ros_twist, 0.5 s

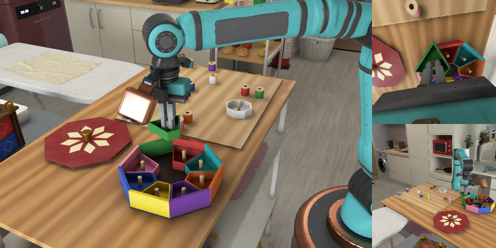R 638 401 111, 0 -1 -100, -100 -5 0, 9. Base. Camera 288 1107 579, 34 -79 -52, -93 -38 -2

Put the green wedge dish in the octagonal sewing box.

twist: {linear: {x: 0.006, y: 0.027, z: -0.014}, angular: {x: 0.00, y: 0.00, z: 0.00}}
gripper: {position: 0.000}
cmd_vel: {linear: {x: 0.000, y: 0.000}, angular: {z: 0.000}}
